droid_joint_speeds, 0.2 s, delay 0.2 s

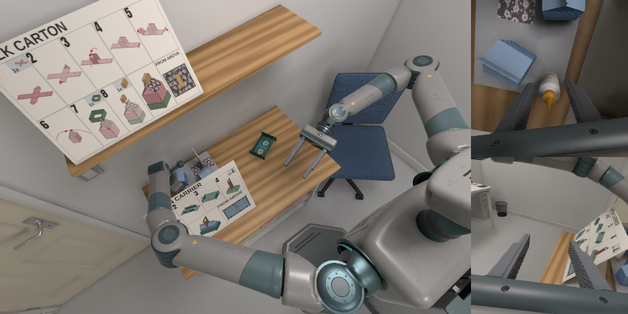R joints 87 45 -100 128 -32 22 -72, 401 48 309, -25 93 -27, 97 26 0, 70. L joints 89 46 -113 62 -78 68 -56, 711 476 64, 1 -2 -100, -94 -34 0, 56. Torso joints 782. Base. Camera 182 366 1100, 44 -18 -88, -56 -82 -11

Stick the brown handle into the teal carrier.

[0.00, 0.00, 0.00, 0.00, 0.00, 0.00, 0.00, 0.45, 0.26, 0.06, 0.06, 0.10, 0.01, 0.28, 0.00, 0.56, -0.001, 0.000, 0.000, 0.00]
